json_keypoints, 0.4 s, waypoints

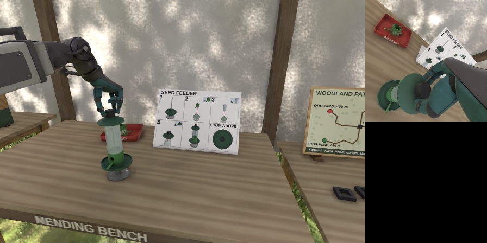R 492 -367 269, -18 -4 -98, 78 -61 -12, 44, tips 15 18 122, 24 77 123, 6 76 123, -8 31 77, -18 32 69. Base. Camera -261 -473 507, 91 -20 -36, -21 -98 -1
{"arm": {"points": [513.3, -362.4, 387.3, 466.6, -347.9, 273.1, 516.4, -387.0, 265.6], "thumb": [14.7, 17.6, 121.7], "index": [23.9, 76.5, 122.8], "middle": [5.7, 76.2, 122.9], "ring": [-8.3, 30.9, 77.0], "little": [-18.0, 31.6, 68.9]}, "base": [0.0, 0.0, 0.000]}

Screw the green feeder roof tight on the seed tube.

{"arm": {"points": [499.6, -345.3, 387.7, 462.0, -372.9, 272.7, 522.3, -355.3, 266.1], "thumb": [14.9, 18.3, 121.7], "index": [23.9, 76.2, 122.8], "middle": [5.7, 75.9, 122.8], "ring": [-8.4, 31.1, 77.3], "little": [-17.9, 32.2, 70.2]}}
